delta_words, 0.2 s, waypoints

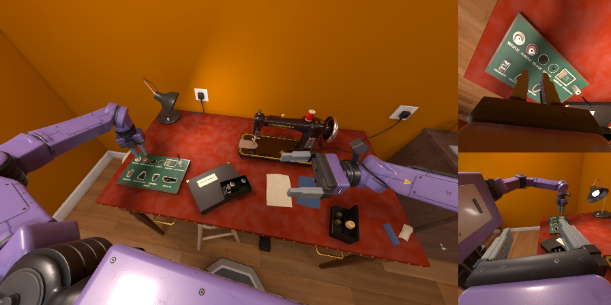R 155 362 226, -100 7 4, 4 -1 100, 94. L -403 583 473, 1 100 -2, 94 0 34, 26. Base. Camera 695, 0 77 63, 100 0 0

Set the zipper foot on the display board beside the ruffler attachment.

R right 0 L right 79 up 1 near 33 tipnear 3 ccw 18 tipright 1 B500500500
